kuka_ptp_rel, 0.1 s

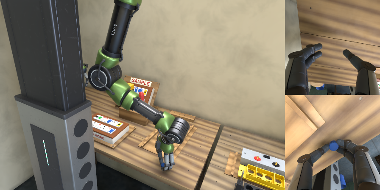R joints 80 -27 92 27 -96 41, 149 -324 17, 0 0 -100, -59 -81 0, 16, tips 0 -16 144, 12 18 146, -12 17 146. L joints 40 20 63 33 -105 58, 471 470 123, 0 0 -100, 9 -100 0, 54, tips 0 36 146, 12 -34 147, -12 -35 147. Torso joints 825. Base. Camera -527 -574 676, 80 44 -41, 49 -87 3

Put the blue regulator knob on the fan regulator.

R: GRIP(1.2)
L: GRIP(53.5)
